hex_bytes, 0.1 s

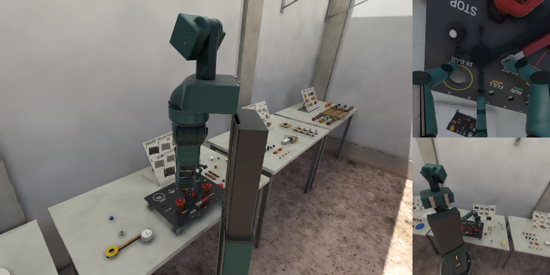R -60 814 1134, 0 100 -1, -81 0 -58, 90, tips 0 -53 152, 48 27 152, -46 26 152. Base. Camera 899, 2 42 91, 100 -4 0

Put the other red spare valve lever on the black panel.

7AF8207FF800800800653800800800800800800800800800800800800
